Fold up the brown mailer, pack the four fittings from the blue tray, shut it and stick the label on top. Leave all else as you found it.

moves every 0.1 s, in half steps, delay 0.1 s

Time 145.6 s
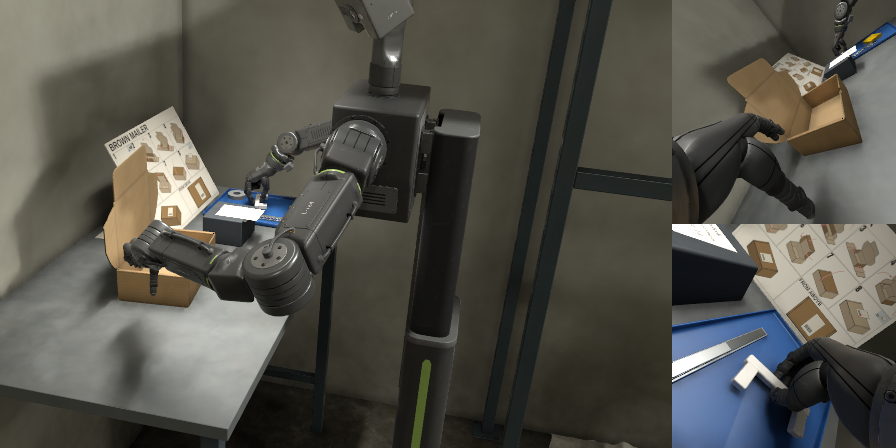C523 R456698760500600500400500493008t513527605i520547605m505547605r492533551l482533546e543624741 L417671580486594531540534415080t512511603i520411604m506411605r491466556l482467551e487627499

Rr500501498l500501498
R502482498
hold
hold
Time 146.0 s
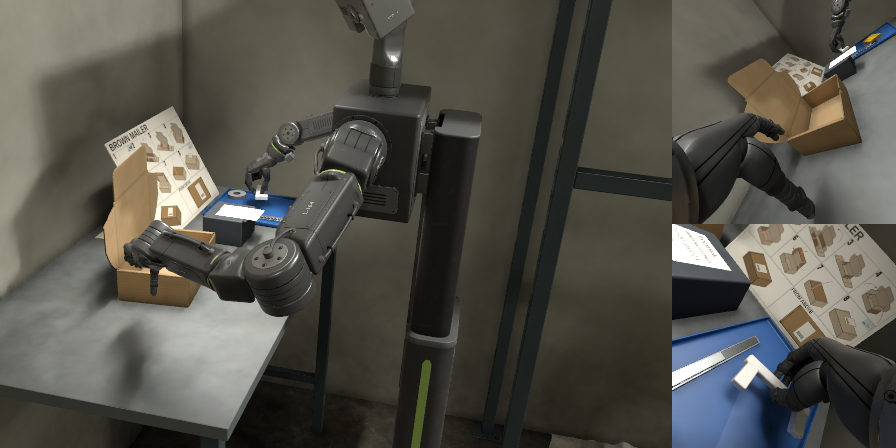C523 R457692760500600500400500493008t513527605i520547605m505547605r492534548l482534544e544618742 L417671580486594532540535415080t512511603i520411604m506411605r491466556l482467551e487627499

Rr500501499l500501499
R501494492
R491476465500498500500
R481456434
R473440410
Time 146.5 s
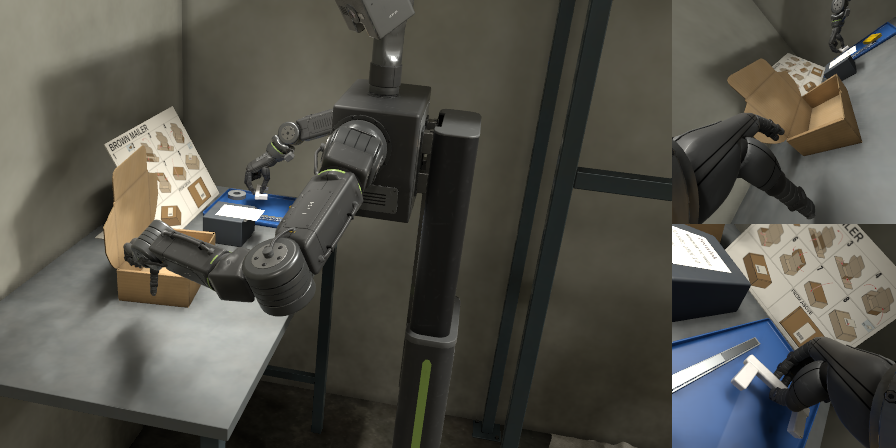C523 R456691758500600500400500493008t513527605i520547605m505547605r492535548l481535543e544618743 L417671580486594531540534415080t512511603i520411604m506411605r491466556l482467551e487627499

R467434397500498500500
R466440391
R462450385500496502500
R461468377
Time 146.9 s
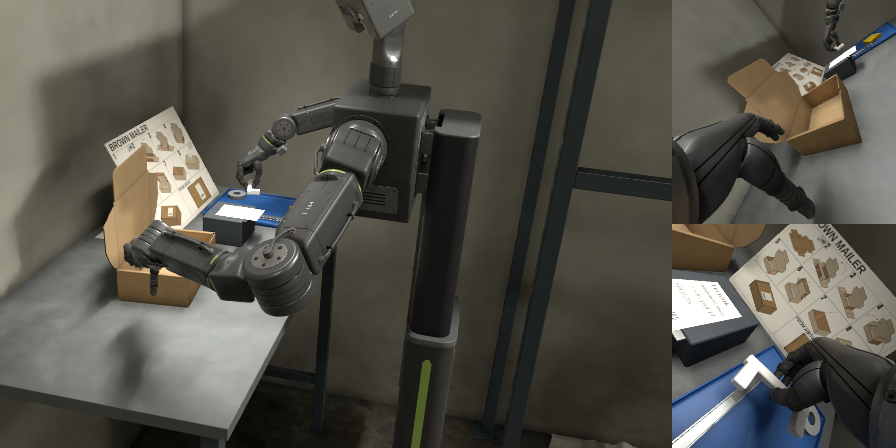C523 R451682743500600501400500492008t513527605i520547605m505547605r492535548l481535543e544613743 L417671580486594531540534415080t512511603i520411604m506411605r491466556l482467551e487627499

R457482371498496500500e461562487
R456490366e449576480
R456494362498496500500e440580474
R456494362
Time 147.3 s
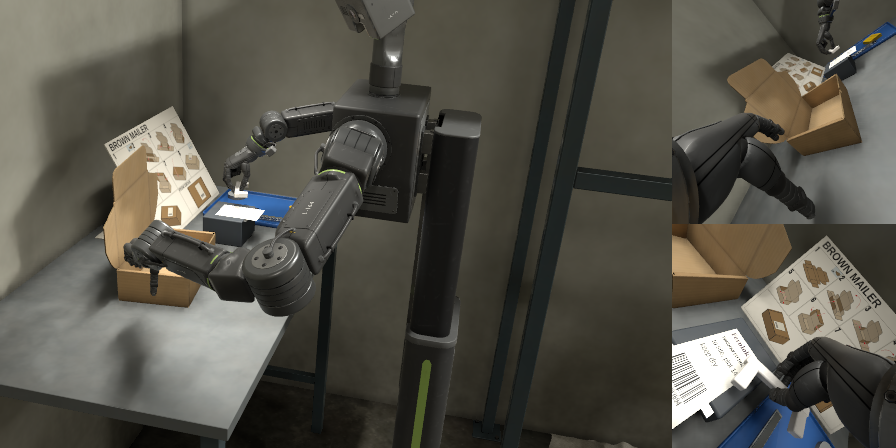C523 R444678723500600500401500490008t513527605i520547605m505547605r492535548l481535543e539622742 L417671580486594531540534415080t512511603i520411604m506411605r491466556l482467551e487627499

R458496363500496502500
R458496365500496502500
R458498367
R457498369
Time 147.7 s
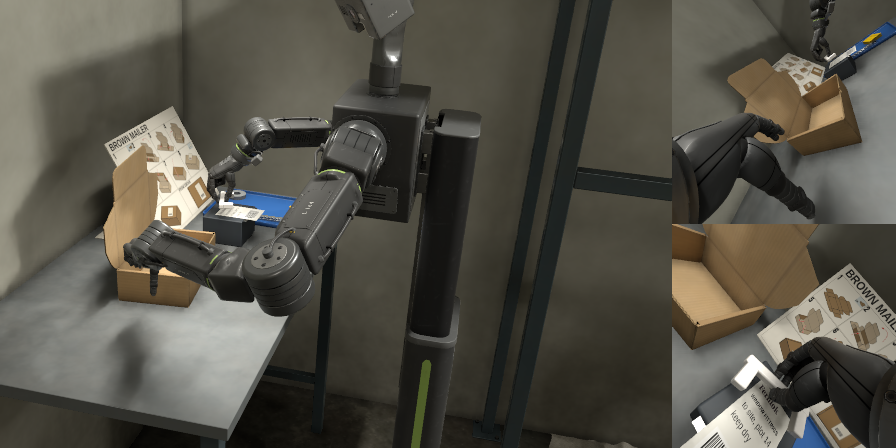C523 R436677700500600500401500488008t513527605i520547605m505547605r492535548l481535543e527635736 L417671580486594531540534415080t512511603i520411604m506411605r491466556l482467551e487627499

R459498371500496500500
R459498371e408540435
R459498371e402514445
R459498371498496502500e395490450
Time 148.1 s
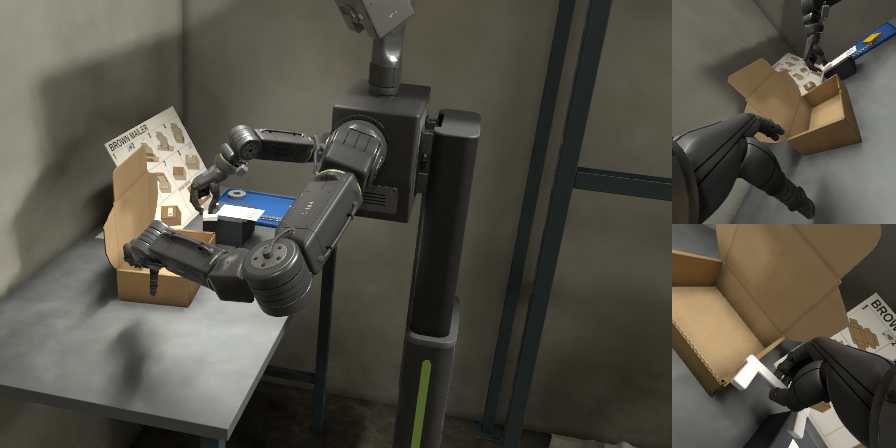C523 R429677678500600500401500486008t513527605i520547605m505547605r492535548l481535543e513646725 L417671580486594531540534415080t512511603i520411604m506411605r491466556l482467551e487627499

R461500375e397474452
R466514391500496502500e411478451
R472532412e436494449
R484562445t500513496r500501499
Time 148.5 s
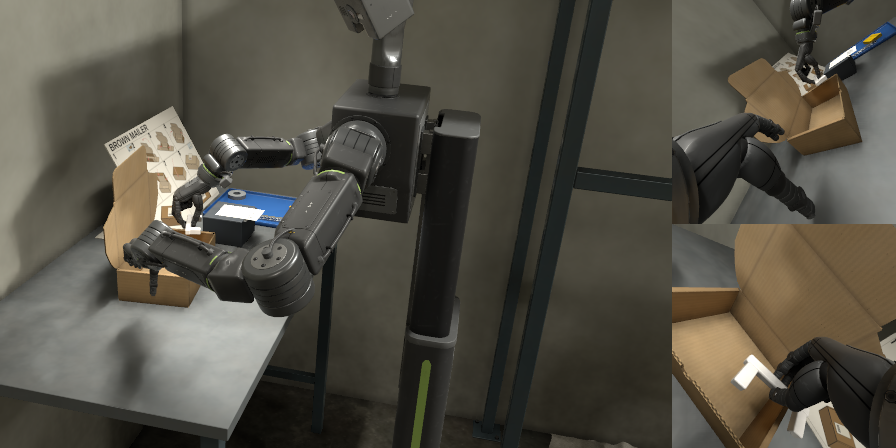C523 R422678657500600500401500484008t513527605i520547605m505547605r492535548l481535543e496644717 L417671580486594531540535415080t512511603i520411604m506411605r491466556l482467551e487627499

R494586473
R500602494
R504604500
R504586502
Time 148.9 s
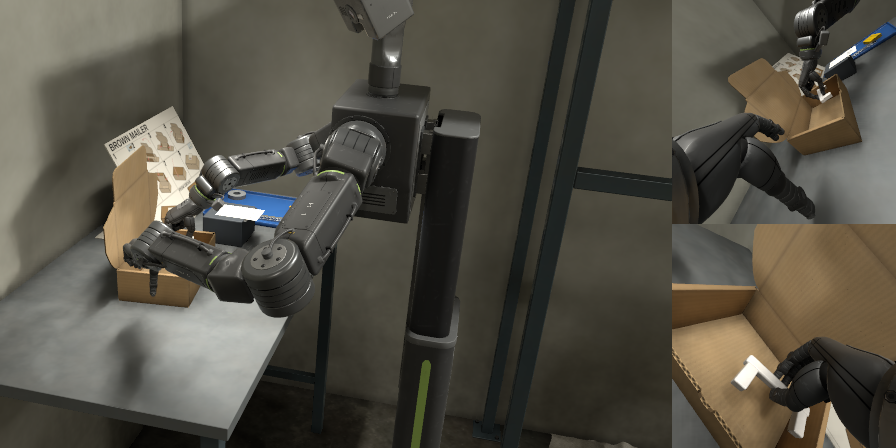C523 R419690650500600501401500484008t513527605i520547605m505547605r492536547l481535543e494647710 L417671580486594532540535415080t512511603i520411604m506411605r491466556l482467551e487627499

R504564502t500510497i499495499m500495498
R504536502t500503499i500498499m500498499
R504518502500500500500t500499500i500501500m500501500
Rt500499500i500502500m500501500
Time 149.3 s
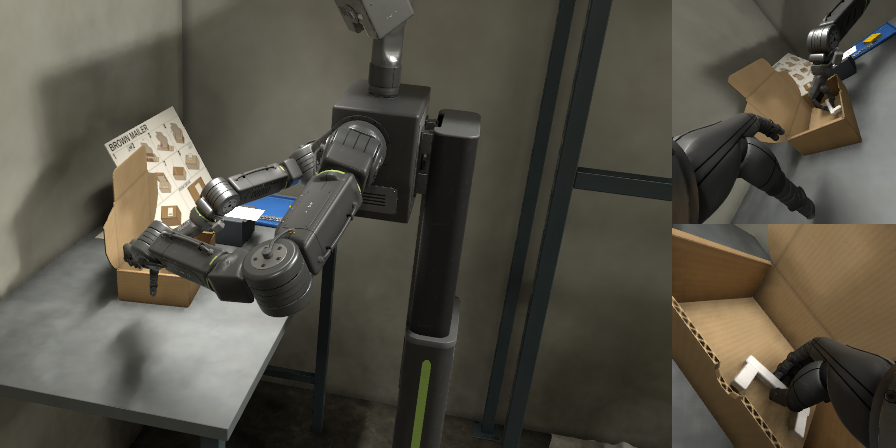C523 R420702650500600500401500484008t513526605i520547605m505547606r492536547l481535543e496651708 L417671580486594532540535415080t512511603i520411604m506411605r491466556l482467551e487627499

Rt500499500i500502500m500502500
Rt500498500i500503500m500502500
Rt500495500i500506500m500507500r500499501l500500501
hold
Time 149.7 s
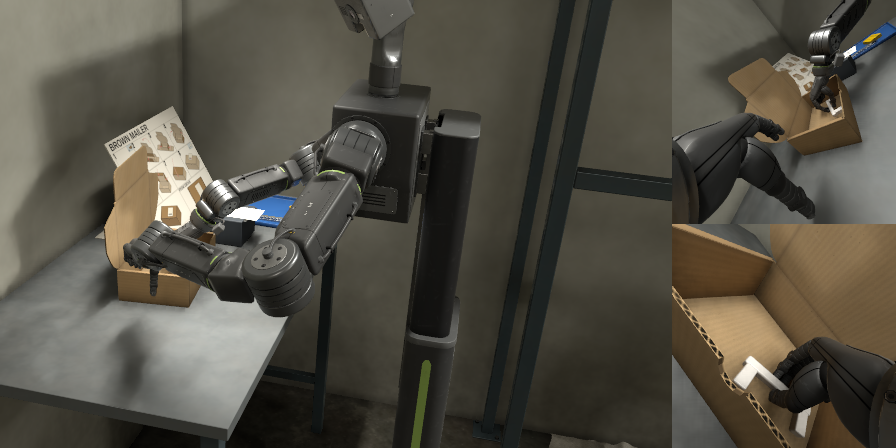C523 R420703650500600501401500484012t513525605i520550605m505549606r492536547l481535543e496652708 L417671580486594532540535415080t512511603i520411604m506411605r491466556l482467551e487627499

Rt500496500r500498505l501498504
Rt500497500r500499504l501498505
R502492502t500499500
R502456500t500501500r500500502
